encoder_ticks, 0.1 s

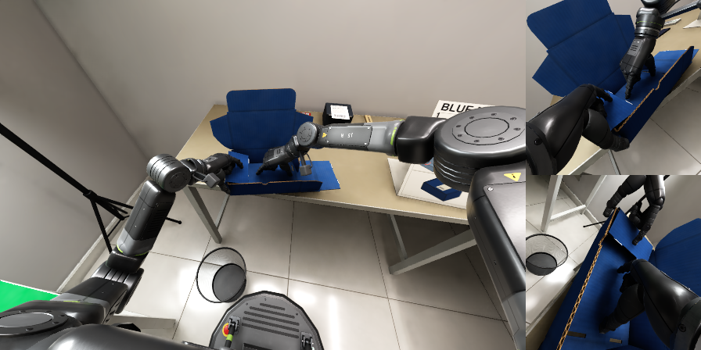R joints 104 9 -123 69 -37 34 114, 553 56 811, 15 1 -99, -6 100 0, 74, tips 8 -13 122, 13 109 122, 6 44 75, -10 40 66, -22 40 59. L joints 21 30 -7 126 40 -78 18, 476 183 859, 18 -28 -94, -94 24 -25, 57, tips 15 2 124, 15 -97 125, 6 -44 74, -10 -40 66, -21 -39 60. Torso joints 226. Base. Head 10 43. Camera 125 16 1310, 64 12 -76, 17 -98 -2
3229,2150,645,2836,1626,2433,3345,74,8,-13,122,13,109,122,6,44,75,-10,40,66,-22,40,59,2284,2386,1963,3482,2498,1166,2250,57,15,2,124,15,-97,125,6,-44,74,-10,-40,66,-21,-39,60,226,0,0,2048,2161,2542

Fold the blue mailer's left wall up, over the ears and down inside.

3250,2169,614,2914,1579,2360,3448,59,20,-9,124,16,103,124,6,44,74,-10,40,66,-21,40,59,2291,2405,1970,3459,2565,1181,2199,56,15,2,124,15,-96,125,6,-44,75,-10,-40,65,-21,-39,59,226,0,0,2048,2163,2542
